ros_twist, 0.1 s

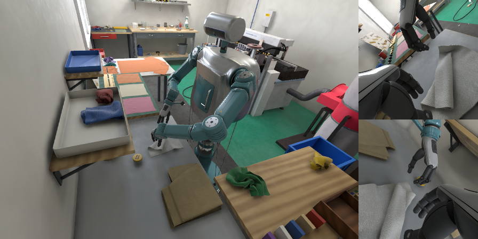R 354 -59 118, 1 1 -100, 83 55 2, 36, tips 15 21 124, 21 72 125, 4 72 125. L 449 82 95, 0 -5 -100, -11 99 -5, 36, tips 15 -21 124, 21 -72 125, 4 -72 125. Base. Camera 667 834 860, -35 -73 -59, -92 38 7

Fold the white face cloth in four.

right_twist: {linear: {x: -0.068, y: 0.146, z: -0.075}, angular: {x: -0.08, y: 0.02, z: -0.49}}
right_gripper: {position: 0.036}
right_thumb: {thumb_x: 0.000, thumb_y: 0.000, thumb_z: 0.000}
right_index: {index_x: 0.000, index_y: 0.000, index_z: 0.000}
right_middle: {middle_x: 0.000, middle_y: 0.000, middle_z: 0.000}
left_twist: {linear: {x: 0.048, y: 0.030, z: -0.044}, angular: {x: -0.03, y: -0.02, z: -0.12}}
left_gripper: {position: 0.036}
left_thumb: {thumb_x: 0.000, thumb_y: 0.000, thumb_z: 0.000}
left_index: {index_x: 0.000, index_y: 0.000, index_z: 0.000}
left_middle: {middle_x: 0.000, middle_y: 0.000, middle_z: 0.000}
cmd_vel: {linear: {x: 0.000, y: 0.000}, angular: {z: 0.00}}
